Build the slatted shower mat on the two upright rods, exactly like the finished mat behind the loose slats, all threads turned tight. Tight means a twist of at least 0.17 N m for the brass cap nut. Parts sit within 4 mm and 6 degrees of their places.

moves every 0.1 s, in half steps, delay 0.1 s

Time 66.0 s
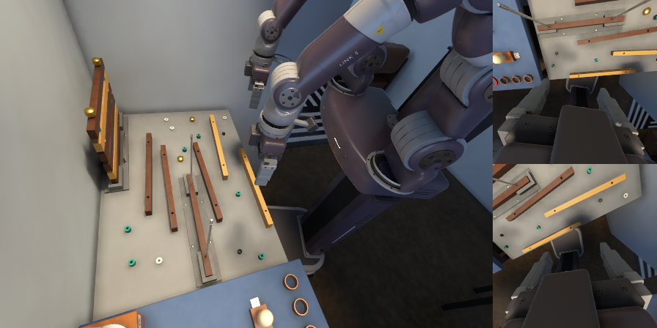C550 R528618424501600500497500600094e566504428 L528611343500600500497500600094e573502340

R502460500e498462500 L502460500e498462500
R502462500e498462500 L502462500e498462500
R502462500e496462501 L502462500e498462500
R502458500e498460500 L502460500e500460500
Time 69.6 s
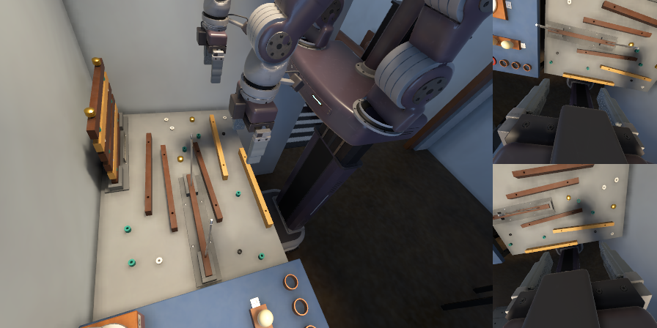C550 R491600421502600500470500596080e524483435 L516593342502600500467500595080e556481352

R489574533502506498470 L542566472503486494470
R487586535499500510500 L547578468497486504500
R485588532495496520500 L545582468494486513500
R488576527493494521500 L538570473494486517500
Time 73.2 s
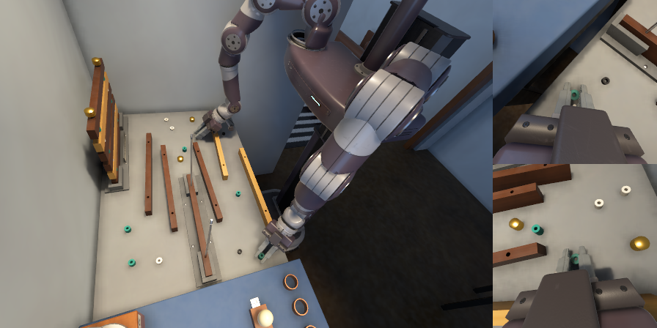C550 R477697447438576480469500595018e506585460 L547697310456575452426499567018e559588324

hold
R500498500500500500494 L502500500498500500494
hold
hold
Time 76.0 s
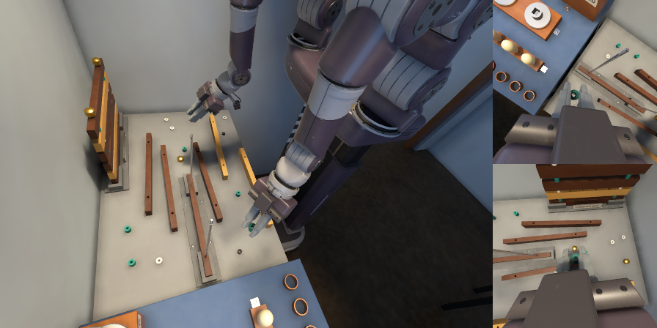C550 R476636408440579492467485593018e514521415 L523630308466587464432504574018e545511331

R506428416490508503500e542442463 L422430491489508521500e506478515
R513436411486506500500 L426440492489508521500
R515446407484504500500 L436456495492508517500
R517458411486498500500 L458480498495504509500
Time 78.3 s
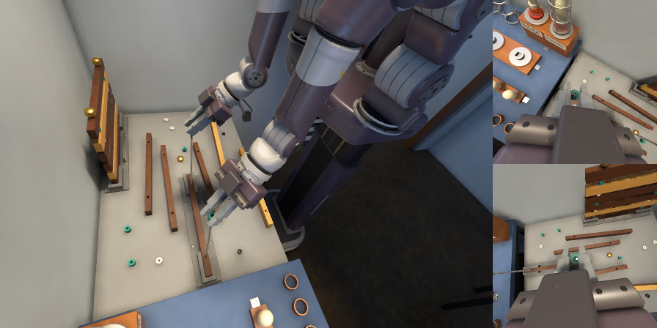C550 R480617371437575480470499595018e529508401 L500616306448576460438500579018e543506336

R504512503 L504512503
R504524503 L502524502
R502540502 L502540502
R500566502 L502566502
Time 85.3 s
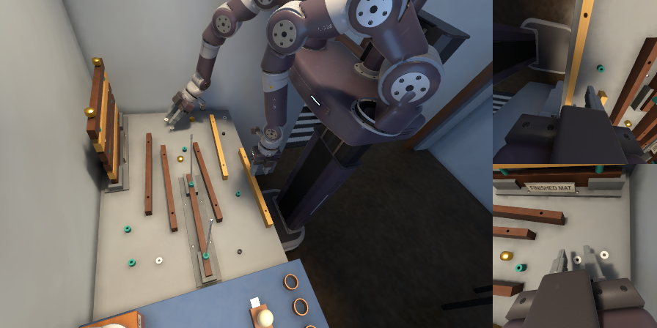C550 R445686454445576464445500584034e498577469 L543672385500600500405500469044e533547389

R502516498 L504522503
R502536498 L503546505
R502542498 L501564506
R502538498 L503574505
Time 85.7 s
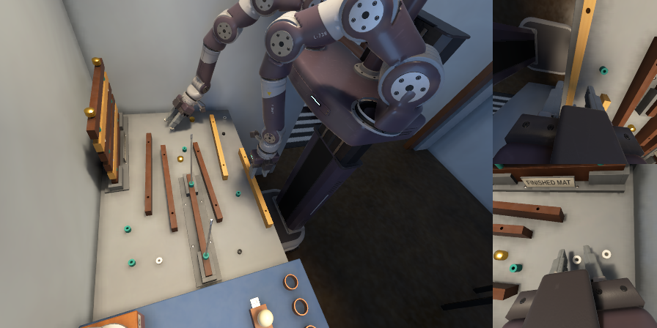C550 R445693454445576464445500584034e500584469 L542682386500600500405500469044e534556391

R504526499 L504570503
R504514499500502502480 L502558500
L502538498
L502520498
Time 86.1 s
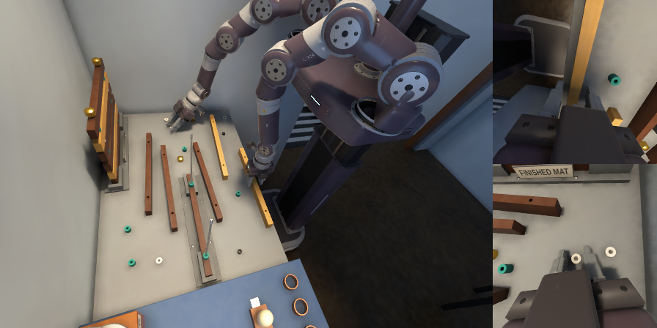C550 R445697454445575464446500584020e502589468 L543694386501600500405500469044e535567390

L502508498
hold
R502498500500500500493
R502498500500500500504 L502498500500500502460
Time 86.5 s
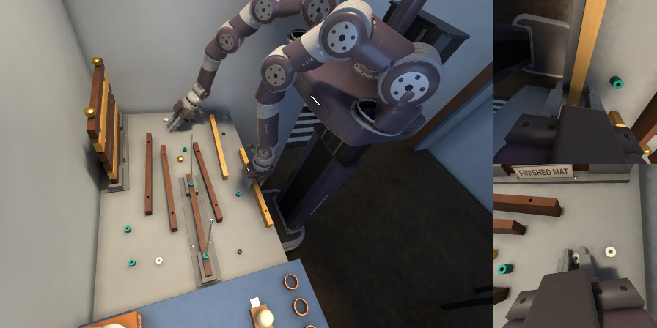C550 R445697454445575464446500584018e502590468 L543696386500600500405500469044e536570390

L502498500500500502460
L502498498500500500467
hold
hold
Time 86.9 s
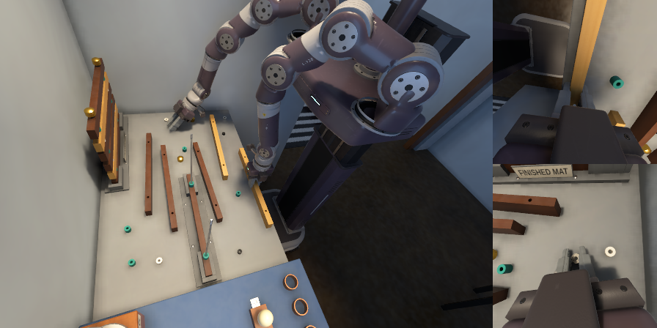C550 R445697454445575464446500584018e502590468 L543696386500600500405500469020e536570390

hold
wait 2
L502484500
L502468500
L502444498
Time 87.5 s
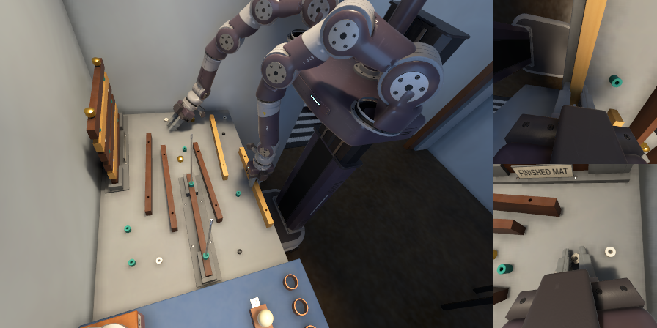C550 R445697454445575464446500584018e502590468 L543693386500600500405500469020e535567391

R502494498 L499422496
R502482498 L486412484
R502468498 L473408474
R500450498 L467410465
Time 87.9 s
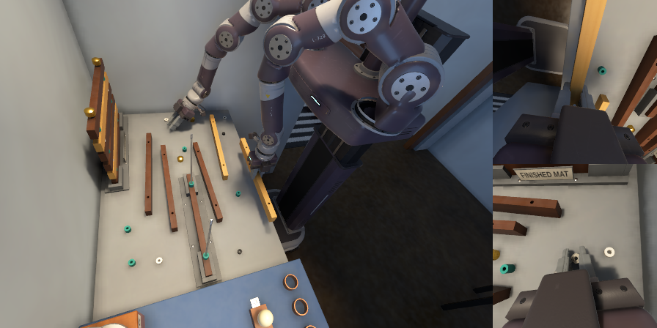C550 R445694454444575465446500584018e501586468 L539674383499600500405500469020e532548387

R505436495500498498500 L459414458500500500500
R521430479497494493500 L456414455
R536430461493492493500 L456416455
R548430444490488497500 L458416456498502500500
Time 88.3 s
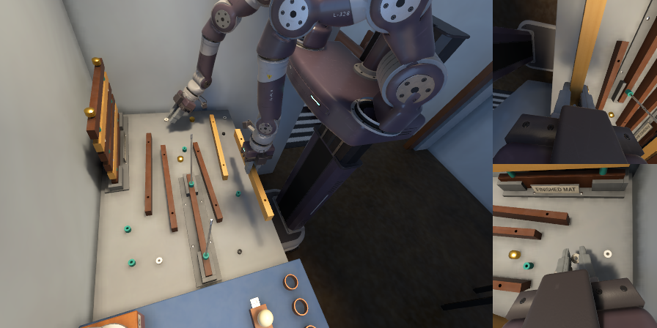C550 R448681451447576463444502583018e497573469 L531657375499600501405500470020e530533377

R558432435490486499500 L460414456
R560434432494484501500 L458412456500500500500
R562436430497480506500 L456414453
R562436432501476508500 L452420451
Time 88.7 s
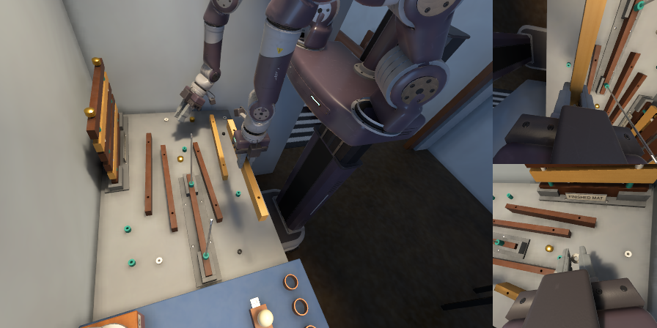C550 R462665435452574453434505575018e496554462 L521636364499600500404499471020e534511363

R560436434505474509500 L445426448500498500500
R562436434507472507500 L439430447
R562436436506472503500 L435436444
R555442443502478498500 L431440442
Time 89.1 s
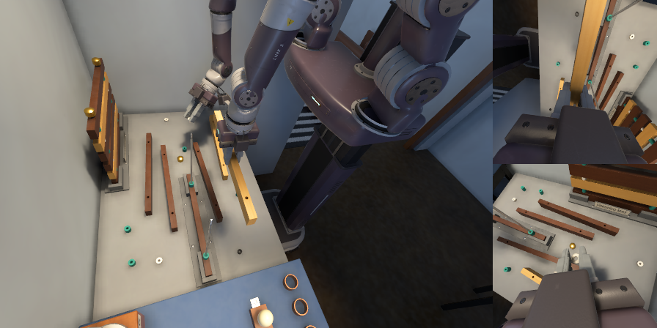C550 R473653423457574449422499563018e498543455 L509623354500600500405500470020e537503357

R547450452501482496500 L431446444
R533464464498486498500 L437456449
R521478479498492498500 L446468456
R511488491 L464486471
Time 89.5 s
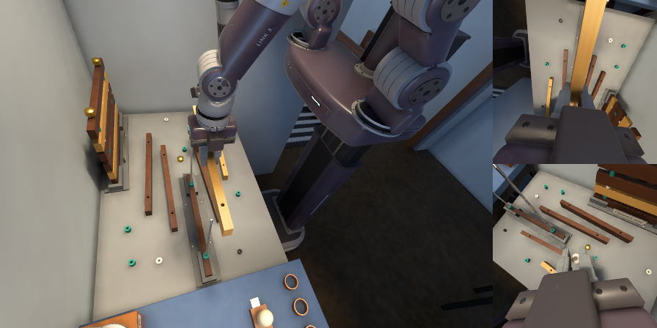C550 R482644414464576445416500554018e501532447 L495612342500600500405500470020e537500351

R505496497500498500500e488498496 L480498485
L491500495
hold
hold
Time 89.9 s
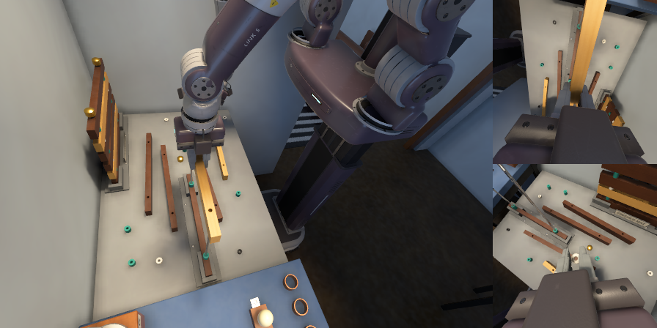C550 R482643413466576445415500553018e500530446 L490612338500600500405500470020e534502348

hold
hold
R502498500
L506502501
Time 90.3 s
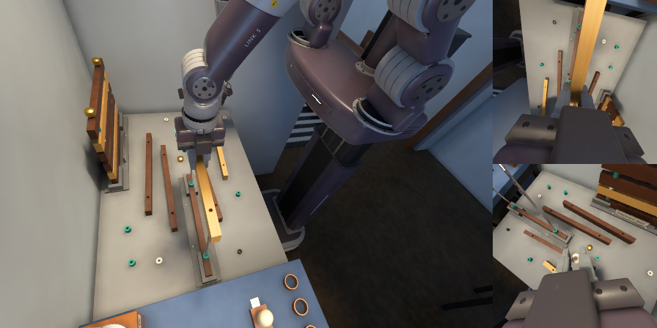C550 R482643413465576445415500553018e500530446 L490612338500600500405500470020e534501348

L509508505498498500500
L509510507
L507508505
L504508503
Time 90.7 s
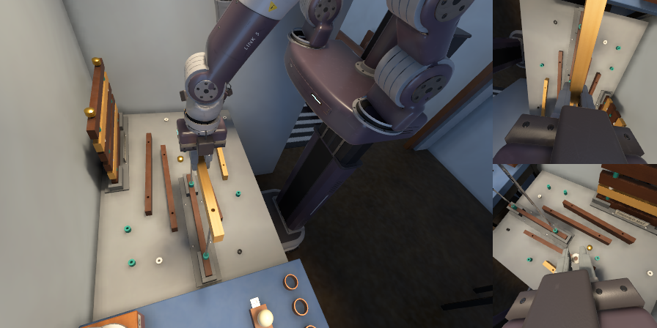C550 R482643413465576445415500553018e500530446 L492614339500600499405499469020e534502349

L504510501
L504510499498500502500
L502510500493500505500
L504518503493500505500
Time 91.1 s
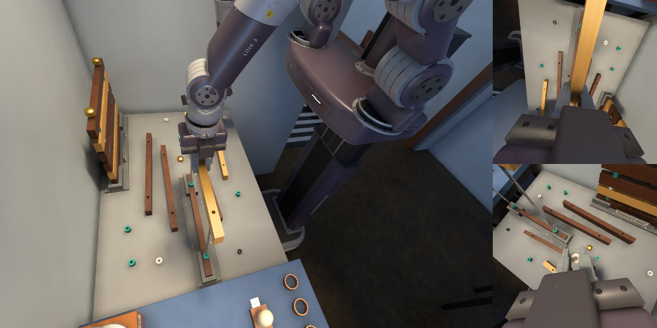C550 R482643413465576445415500553018e500530446 L492616339499600498405498469020e533504349

L505530505
L504548503502500500500
L500570498507500497500
L499584496507500497500
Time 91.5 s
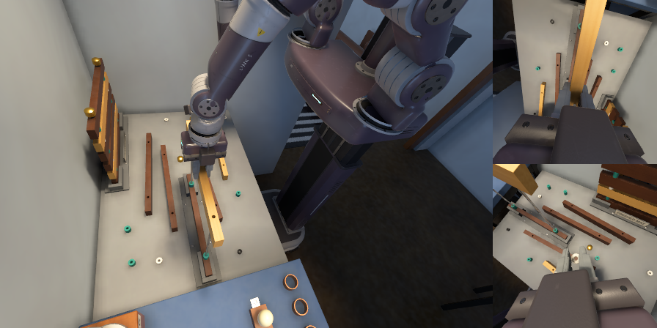C550 R483643413465576445415500553018e500530446 L492628340499600498405498469020e528512348

L500588498
L504586501
L504586501
L504586501
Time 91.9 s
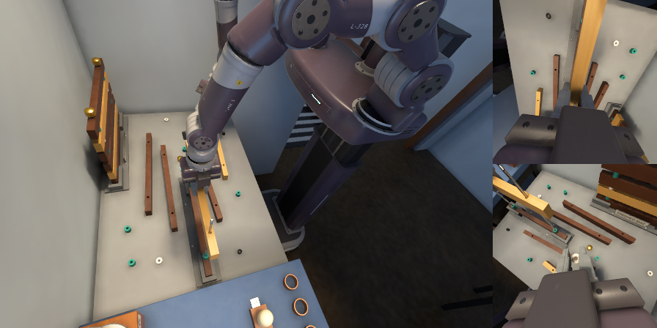C550 R482643413465576445415500553018e500530446 L491646339500600499405500469020e524525347

L504586501
L502586500
L502586500
L502578500
